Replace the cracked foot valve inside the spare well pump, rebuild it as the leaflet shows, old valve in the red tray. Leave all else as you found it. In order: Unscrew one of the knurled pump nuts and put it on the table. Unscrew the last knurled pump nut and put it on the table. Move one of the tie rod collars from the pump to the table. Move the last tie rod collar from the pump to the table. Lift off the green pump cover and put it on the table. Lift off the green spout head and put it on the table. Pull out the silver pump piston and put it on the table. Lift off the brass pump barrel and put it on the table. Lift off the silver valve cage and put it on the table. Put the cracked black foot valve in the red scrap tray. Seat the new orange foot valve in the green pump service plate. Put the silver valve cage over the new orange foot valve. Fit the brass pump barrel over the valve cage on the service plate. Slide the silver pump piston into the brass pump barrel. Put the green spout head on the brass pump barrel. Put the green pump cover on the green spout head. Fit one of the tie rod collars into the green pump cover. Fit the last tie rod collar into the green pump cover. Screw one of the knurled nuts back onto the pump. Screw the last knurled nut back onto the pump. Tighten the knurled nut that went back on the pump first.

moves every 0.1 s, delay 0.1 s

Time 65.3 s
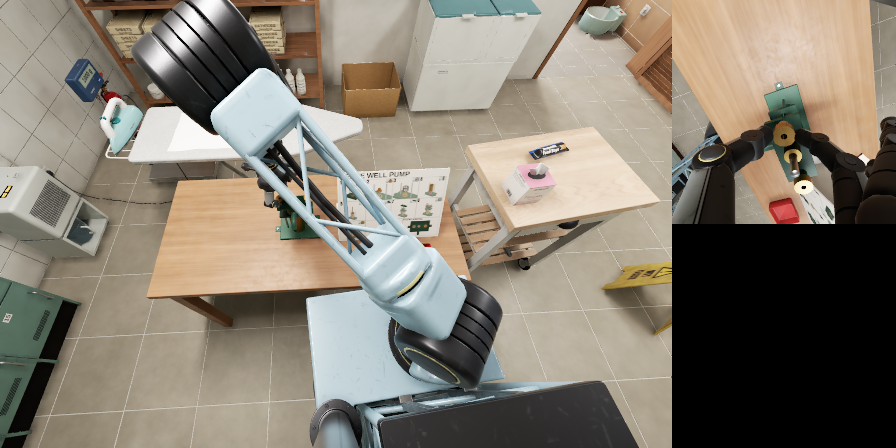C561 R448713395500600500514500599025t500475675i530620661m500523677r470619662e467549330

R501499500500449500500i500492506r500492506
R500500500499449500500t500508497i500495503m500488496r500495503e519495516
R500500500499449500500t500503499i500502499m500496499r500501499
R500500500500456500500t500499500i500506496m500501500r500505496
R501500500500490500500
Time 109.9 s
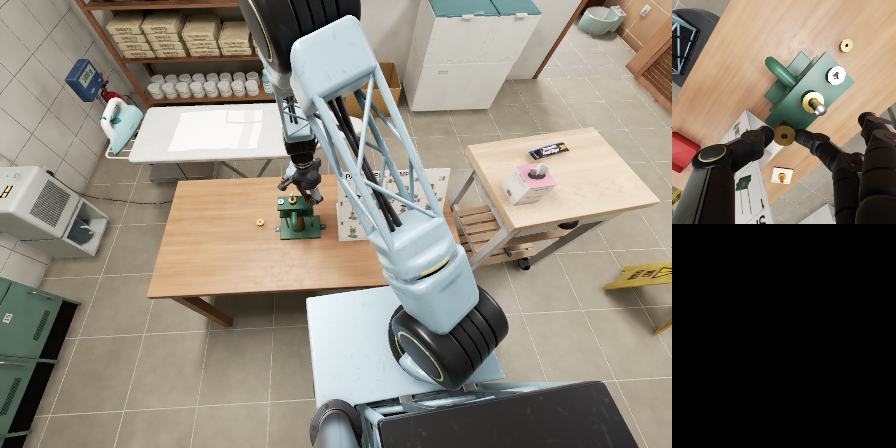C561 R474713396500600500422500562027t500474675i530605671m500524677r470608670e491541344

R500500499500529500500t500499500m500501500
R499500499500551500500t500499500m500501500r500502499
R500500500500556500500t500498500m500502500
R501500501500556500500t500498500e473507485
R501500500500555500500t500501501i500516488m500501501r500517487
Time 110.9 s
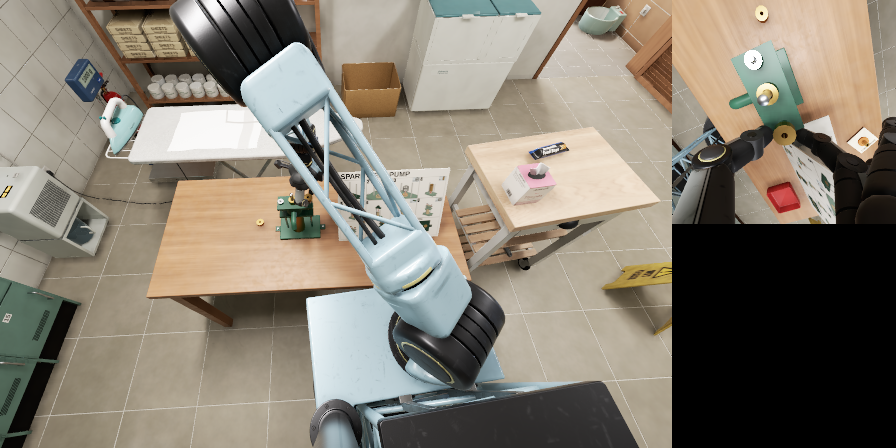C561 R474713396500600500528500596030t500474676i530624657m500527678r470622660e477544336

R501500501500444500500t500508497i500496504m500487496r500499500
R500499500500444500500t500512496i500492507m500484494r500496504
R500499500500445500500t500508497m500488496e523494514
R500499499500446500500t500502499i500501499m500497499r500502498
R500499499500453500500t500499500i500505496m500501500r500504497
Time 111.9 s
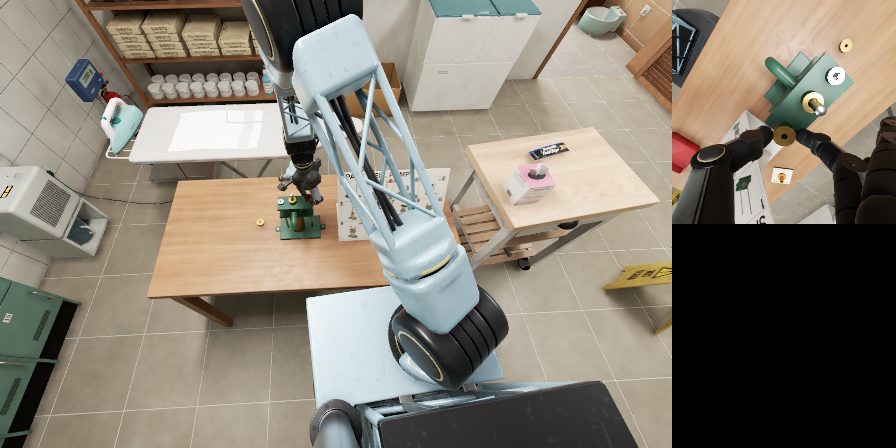C561 R474713396500600500451500587031t500473675i530622659m500527678r470619662e485542340

R500500500500555500500t500501500i500502498m500501500r500507494
R500500500500555500500t500504500
R500499500500551500500e474509483
R500500500500532500500t500501500
R500500500501512500500t500503499i500499501m500493498r500499500
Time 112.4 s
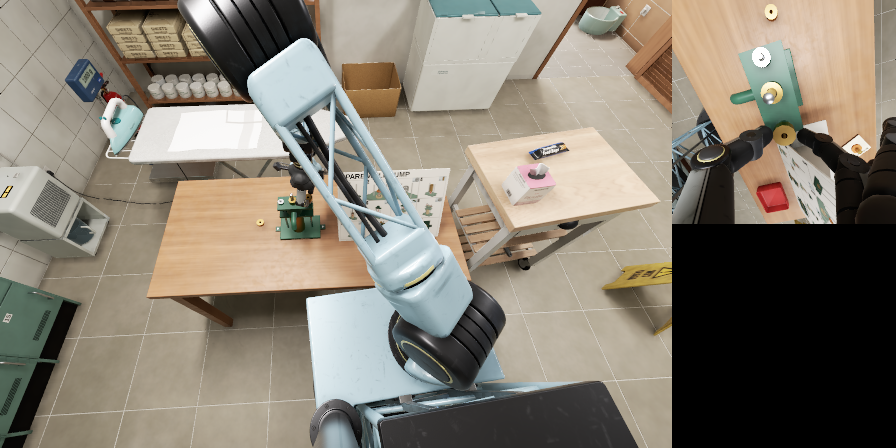C561 R474713396500600499542501591032t500473676i530624657m500528678r470624657e472546333

R501500501t500507497i500493506m500486496r500495504
Rt500510497m500482495r500493506
R500500500500496500500t500510497i500492506m500486496r500492506
R500499500500478500500t500511497i500492506m500486496r500492506
R501499500500458500500i500492506r500492506
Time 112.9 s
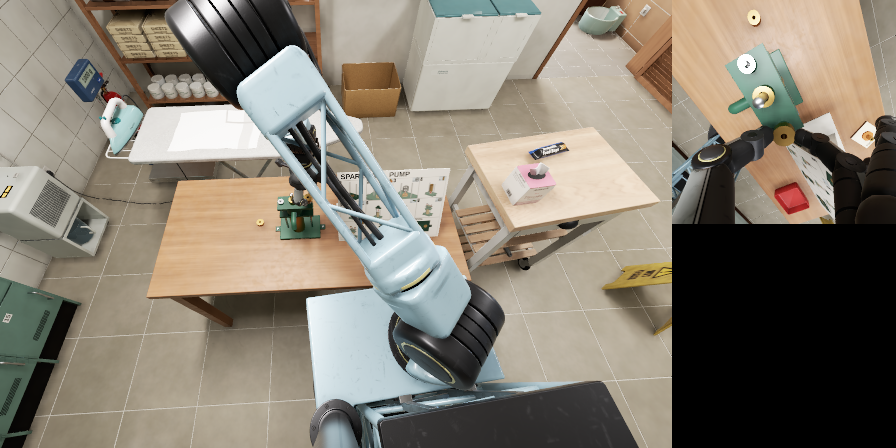C561 R474713396500600500542500591025t500475675i530616664m500523677r470616664e474545334

R501500500500447499500i500492505m500485495r500492505
R501500500499445499500i500492505r500492505
R500500500499445500500i500492505r500492505
R501500500499445500500t500508498i500495503m500489497r500495503e524495514
R501500500500446500500t500503499i500501499m500496499r500501499
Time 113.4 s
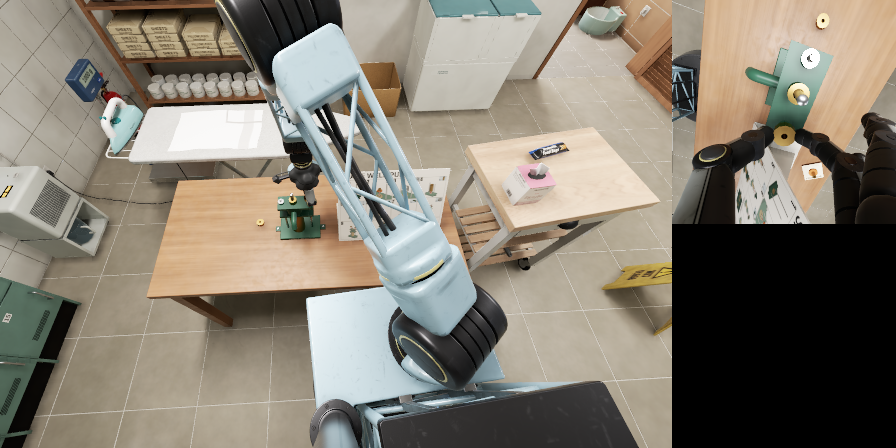C561 R474713396500600500451500587025t500475675i530604672m500523677r470605672e487542341

R500500499500453500500t500499500i500505497m500501500r500505497
R500500500500489500500i500505497r500505497
R500500500500529500500t500499500
R499500499500551500500t500499500m500500499
R499500499500555501500t500498500m500501500e475505486
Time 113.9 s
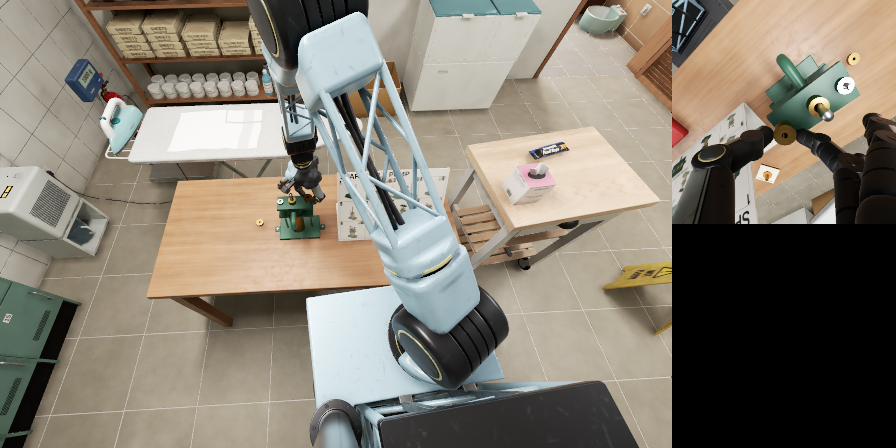C561 R474713396500600500435500576029t500474675i530608670m500526677r470608669e487542341

R501500501500555501500t500498500m500502500
R501500500500555500500t500501500i500516488m500499500r500516488
R500500499500555500500t500506498i500512491m500492498r500512491
R499499500500547500500t500511497i500502499m500486496r500501499
R500499500500511500500t500511497i500492506m500485495r500492506
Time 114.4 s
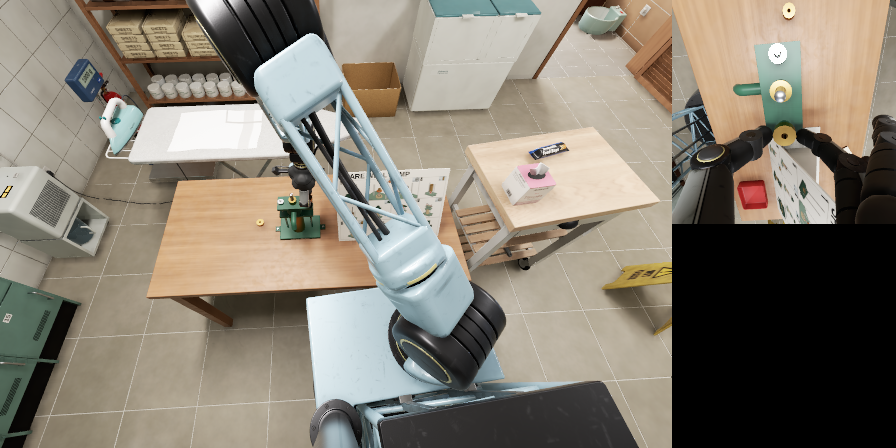C561 R474713396500600500527500596027t500474675i530619661m500525677r470619661e475545334

R501500500500471500500t500510497m500484495
R501499500500449500500t500510497i500492505r500492505
R501499500500444500500i500492505r500492505e522493513
R500500500500444500500i500492505r500492505
R500500500500445500500t500507498i500495503m500488497r500495503
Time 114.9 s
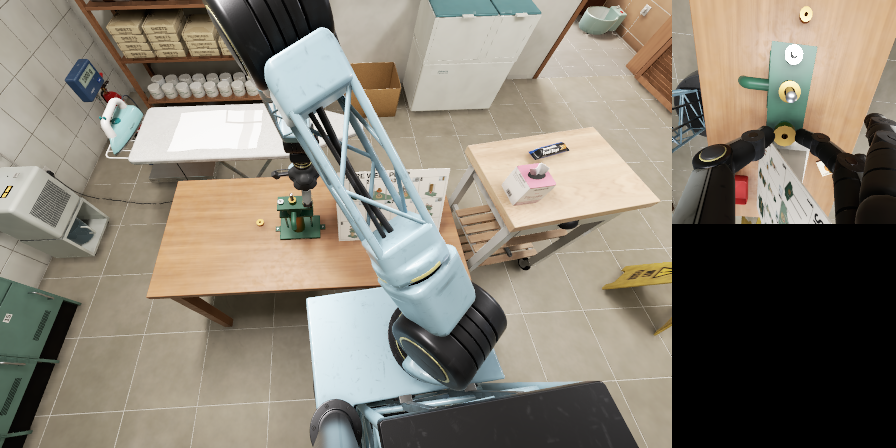C561 R474713396500600500469500595025t500476675i530607670m500524677r470607670e483543340

R501500500500446500500t500502499i500501499m500496499r500501499
R500500500500453500500t500499500i500505497m500501500r500505497
R500500500500489500500
R500500500500529500500t500499500
R500500500500551500500t500499500m500501500
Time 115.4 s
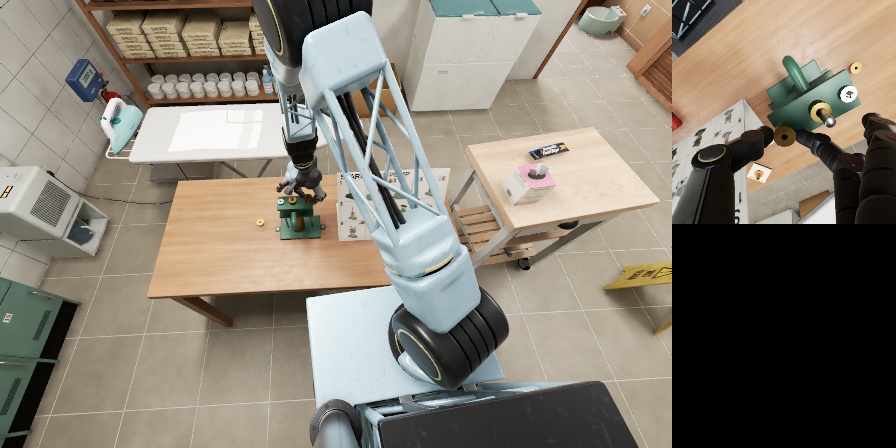C561 R474713396500600500422500562028t500474675i530608670m500526677r470608669e489542343

R499500499500555500500t500498500
R500499500500555500500e473506484
R500499500500555500500t500498501i500516487m500500501r500516488
R500500500500555500500m500497501
R500500500501551500500i500513490m500496501
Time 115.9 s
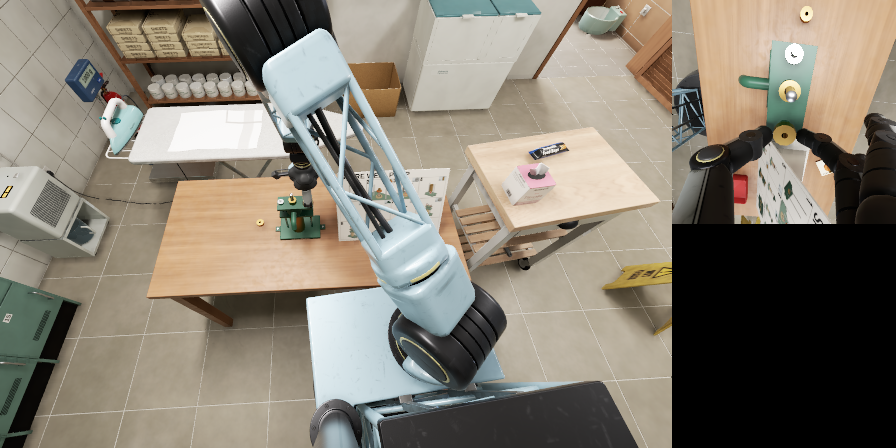C561 R474713396500600500509500600032t500472676i530616664m500527678r470617664e476545336

R500500500501532500500m500495500e483506488
R500500500500512500500t500506499i500499501m500493498r500499500
Rt500510497i500495505m500488495r500495504
Rt500513496i500492506m500482493r500493506
R500500499500496500500i500492506m500484494r500492506
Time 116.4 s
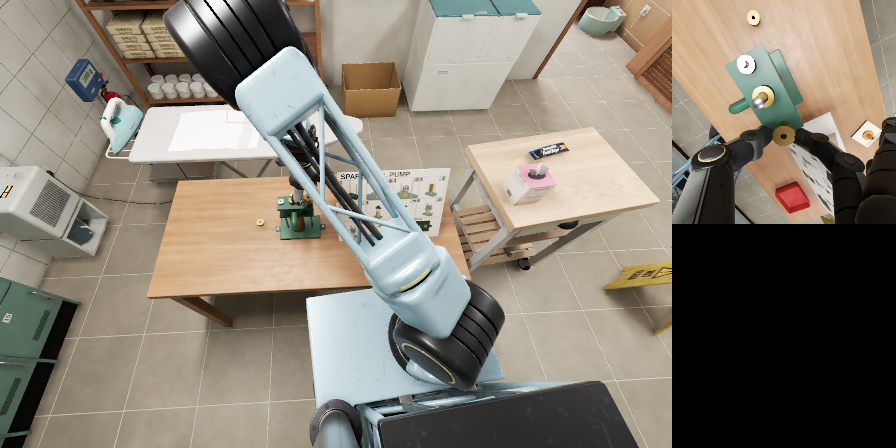C561 R474713396500600500546500589025t500474675i530622660m500523678r470621660e472546333

R500499499500478500500i500492506m500483494r500492506
R501499499500458500500i500492505r500492506
R501499500500447500500t500510497i500492505r500492505
R501499500500445500500i500492505r500492505
R501499500500445500500i500492505r500492505e524494514
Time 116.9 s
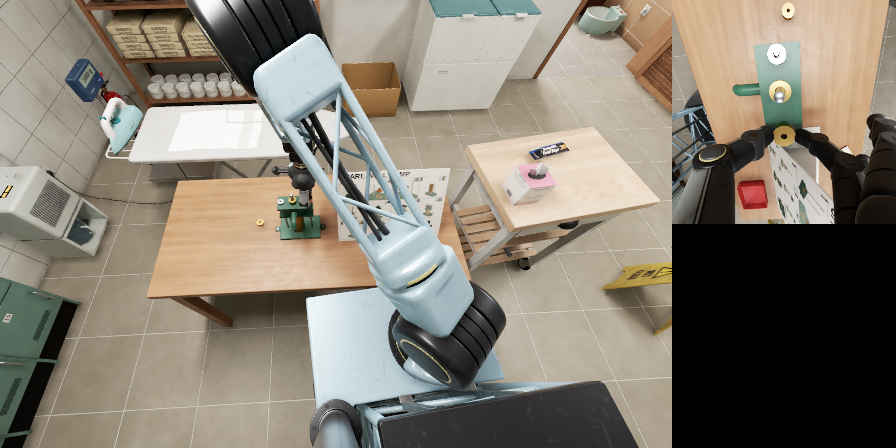C561 R474713396500600500489500599024t500475675i530609668m500523678r470608669e481543338

R501499499500445500500t500508498i500495503m500487496r500495503
R501500499500445500500t500503499i500501499m500495499r500501499
R501499500499452500500t500499500i500505497m500500499r500505497
R500499500499489500500m500500499r500505497
R500500500500529500500t500499500m500500499
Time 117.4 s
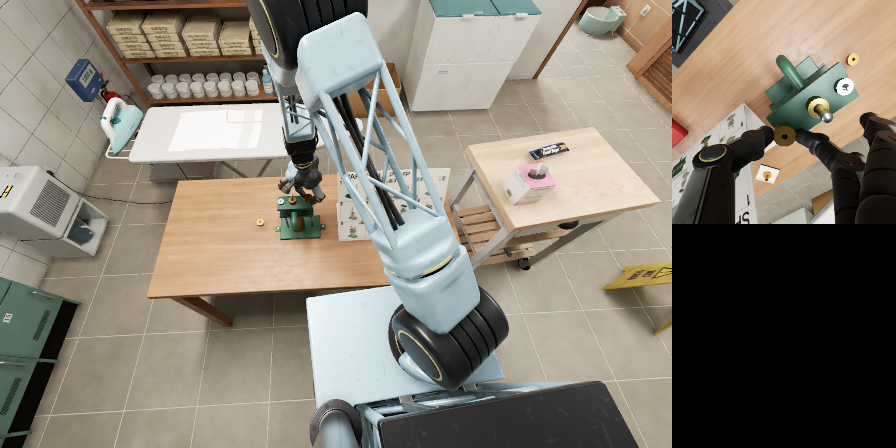C561 R474713396500600500415500553027t500474675i530607670m500525678r470607670e491541344

R499500499500551500500t500498500
R500500499500556500500t500496500m500502500e473505484
R501500501500556500500m500502500
R500500500500555500500t500501500i500516488r500517487
R499500500501554500500t500504500
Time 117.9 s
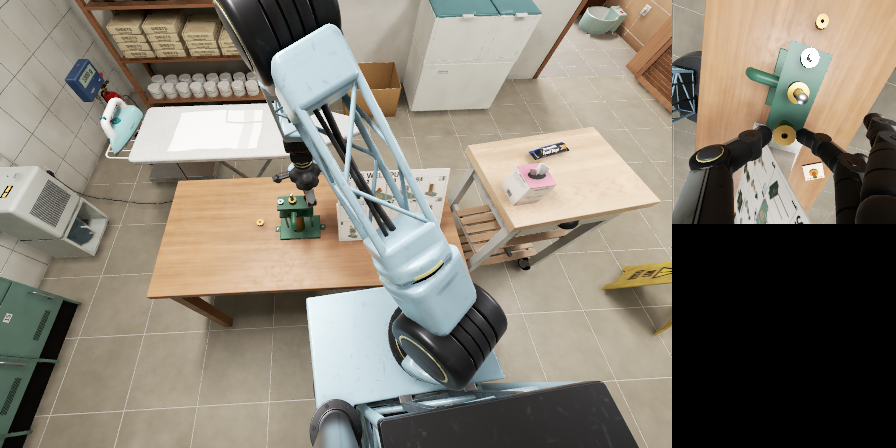C561 R474713396500600499489501599033t500471675i530609669m500527678r470609669e479544337

R500499500501547500500i500513490r500513490
R500500500500511500500t500501500e492502495
R501500500500471500500t500503499i500500501m500494499r500499501
R501500501500449500500t500507498i500493506m500487497r500493506
R501500500500444500500t500510497m500483495r500493506
